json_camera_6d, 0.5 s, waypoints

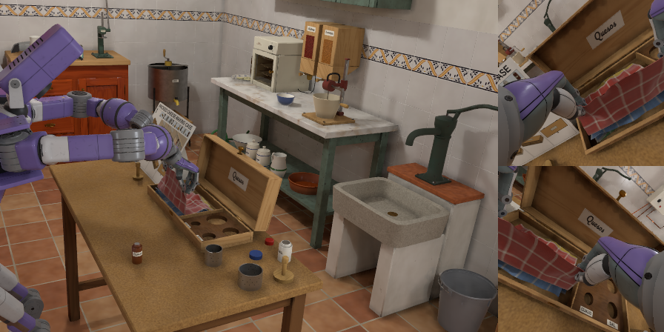R -231 82 1863, -8 93 36, 87 -11 49, 0, tips 15 42 124, 22 50 126, 5 46 125, -13 47 122. L -320 9 2014, -8 93 35, -87 11 -48, 0, tips 11 -43 124, 22 -48 125, 8 -52 128, -13 -47 122. Base. Camera 877, 8 -93 -35
{"right": {"position": [-0.231, 0.082, 1.863], "rotation": [-0.493, -0.348, 0.797, 0.866, -0.110, 0.488], "gripper": 0.000, "thumb": [0.015, 0.042, 0.124], "index": [0.022, 0.050, 0.126], "middle": [0.005, 0.046, 0.125], "ring": [-0.013, 0.047, 0.122]}, "left": {"position": [-0.320, 0.009, 2.014], "rotation": [0.483, 0.348, -0.804, -0.872, 0.106, -0.478], "gripper": 0.000, "thumb": [0.011, -0.043, 0.124], "index": [0.022, -0.048, 0.125], "middle": [0.008, -0.052, 0.128], "ring": [-0.013, -0.047, 0.122]}, "base": [0.000, 0.000, 0.000]}

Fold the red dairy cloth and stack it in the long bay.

{"right": {"position": [-0.206, 0.096, 1.884], "rotation": [-0.491, -0.349, 0.798, 0.867, -0.111, 0.486], "gripper": 0.000, "thumb": [0.019, 0.073, 0.108], "index": [0.018, 0.029, 0.115], "middle": [0.005, 0.038, 0.120], "ring": [-0.013, 0.048, 0.122]}, "left": {"position": [-0.293, 0.023, 2.039], "rotation": [0.483, 0.349, -0.803, -0.872, 0.109, -0.477], "gripper": 0.000, "thumb": [0.020, -0.075, 0.108], "index": [0.019, -0.029, 0.115], "middle": [0.005, -0.037, 0.120], "ring": [-0.013, -0.046, 0.122]}, "base": [0.000, 0.000, 0.000]}
